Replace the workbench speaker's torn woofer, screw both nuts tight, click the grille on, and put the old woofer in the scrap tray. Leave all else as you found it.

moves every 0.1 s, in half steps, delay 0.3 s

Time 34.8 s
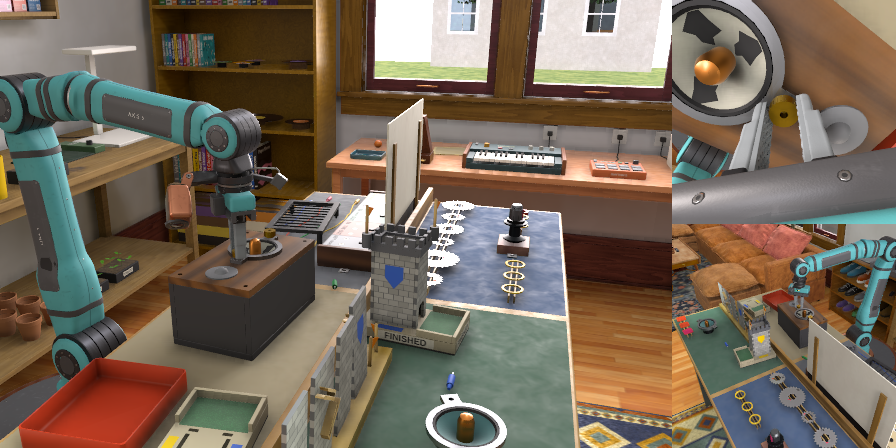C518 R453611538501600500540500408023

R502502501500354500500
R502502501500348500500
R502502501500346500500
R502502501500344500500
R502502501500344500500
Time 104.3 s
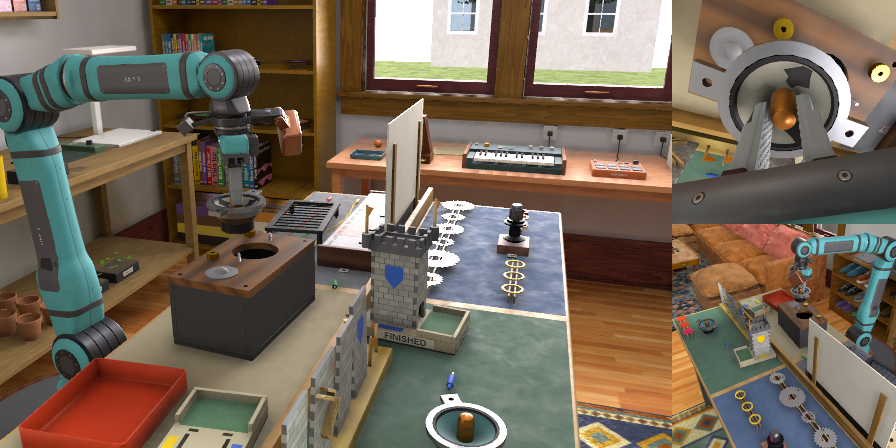C518 R451585538500600501476499597023

R434518368
R436534372
R439550377
R443568383
R445580387
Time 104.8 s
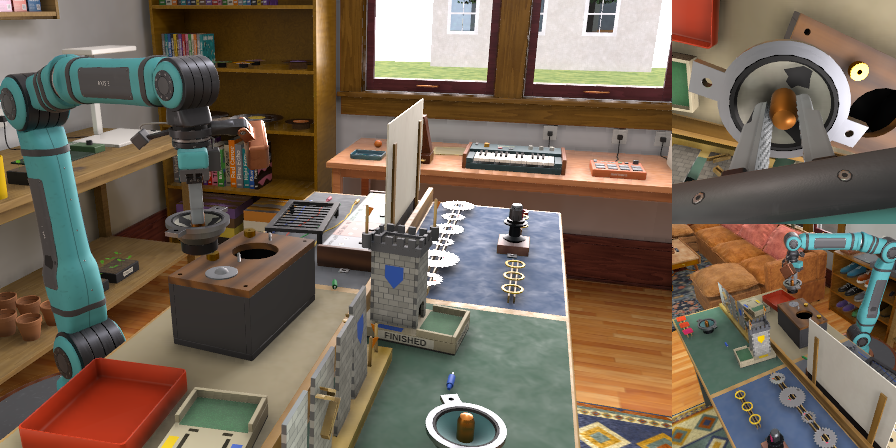C518 R438586512501600501476499597023

R445586389
R446590392
R446590392
R446590392
R447590393
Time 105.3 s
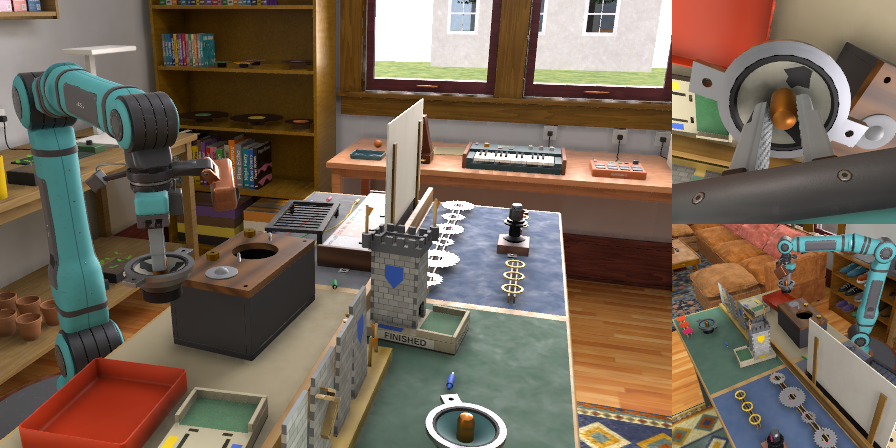C518 R427599489500600501476499597023

R450586400
R458572416
R468556436
R480534460
hold
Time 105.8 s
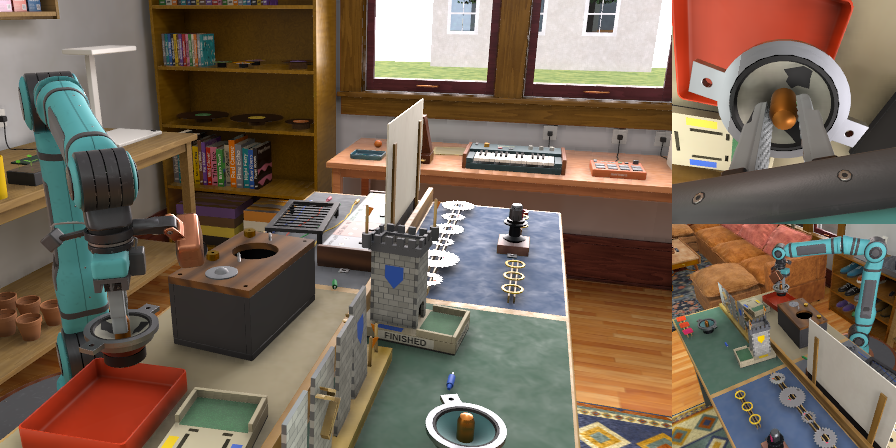C518 R417616469500600501476499597023

hold
hold
hold
R503516500
R502530501
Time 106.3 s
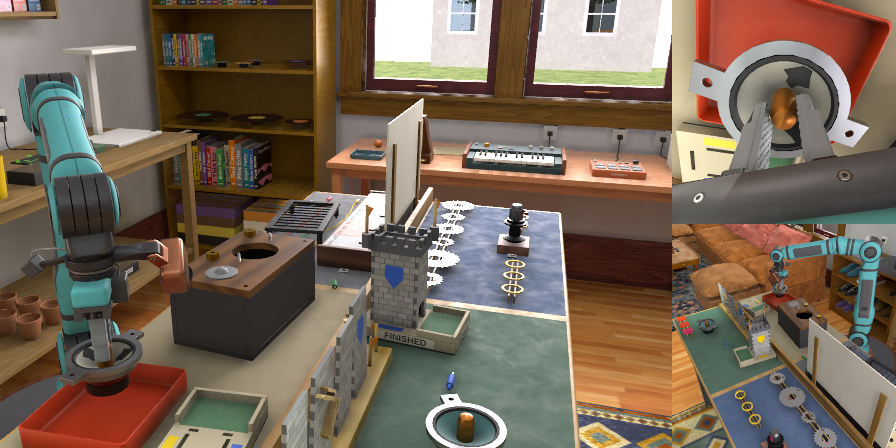C518 R413622462500600501476499597023

R502546501
R502554501
R503554502
R503548502
R503530502
hold
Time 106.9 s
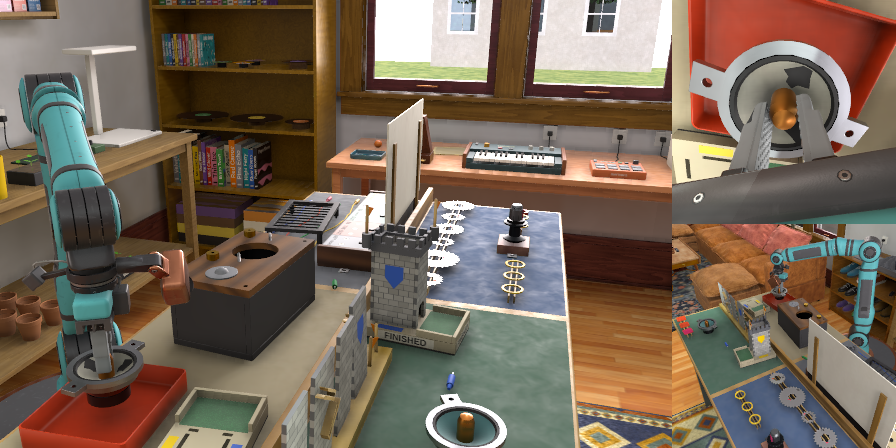C518 R413627462500600501476499597023

R502506501
hold
hold
R502500501
hold
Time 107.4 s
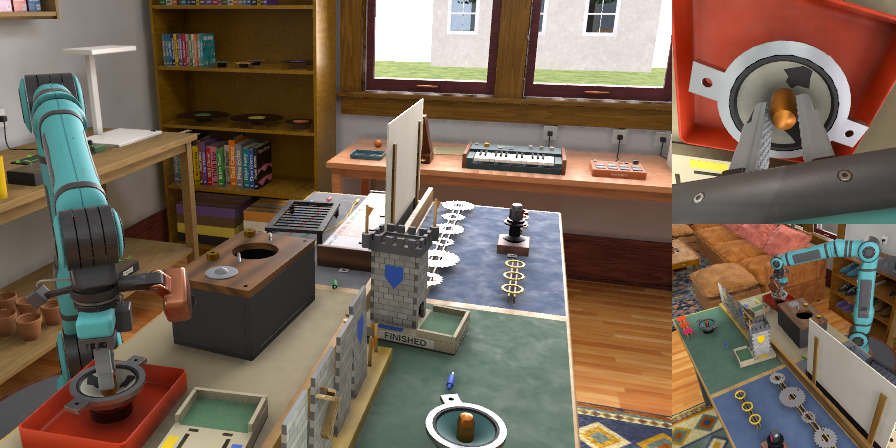C518 R413633462500600501476499597023

R502504501
R502510501
R502514501
R502516501
R503500502
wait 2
